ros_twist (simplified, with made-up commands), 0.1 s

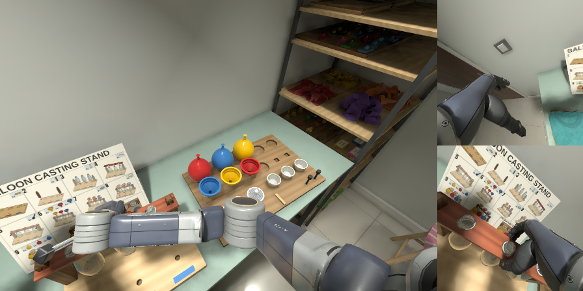R 387 272 965, -1 2 -100, 91 42 0, 50, tips 15 13 124, 23 78 125, 6 78 125, -10 43 56, -22 42 51. L 161 684 1245, 0 -1 -100, -60 -80 0, 96, tips 15 12 123, 21 -106 124, 4 -106 125, -13 -107 122, -28 -104 102. Base. Camera 114 -7 1547, 71 -10 -70, -13 -99 0

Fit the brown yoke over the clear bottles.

right_twist: {linear: {x: 0.000, y: 0.000, z: 0.000}, angular: {x: 0.00, y: 0.00, z: 0.00}}
right_gripper: {position: 0.051}
right_thumb: {thumb_x: 0.000, thumb_y: 0.000, thumb_z: 0.000}
right_index: {index_x: 0.002, index_y: 0.031, index_z: -0.001}
right_middle: {middle_x: 0.000, middle_y: 0.020, middle_z: 0.000}
right_ring: {ring_x: 0.000, ring_y: 0.000, ring_z: 0.000}
right_little: {little_x: 0.000, little_y: 0.000, little_z: 0.000}
left_twist: {linear: {x: 0.000, y: 0.000, z: 0.000}, angular: {x: 0.00, y: 0.00, z: 0.00}}
left_gripper: {position: 0.096}
left_thumb: {thumb_x: 0.000, thumb_y: 0.000, thumb_z: 0.000}
left_index: {index_x: 0.000, index_y: 0.000, index_z: 0.000}
left_middle: {middle_x: 0.000, middle_y: 0.000, middle_z: 0.000}
left_ring: {ring_x: 0.000, ring_y: 0.000, ring_z: 0.000}
left_little: {little_x: 0.000, little_y: 0.000, little_z: 0.000}
cmd_vel: {linear: {x: 0.000, y: 0.000}, angular: {z: 0.00}}
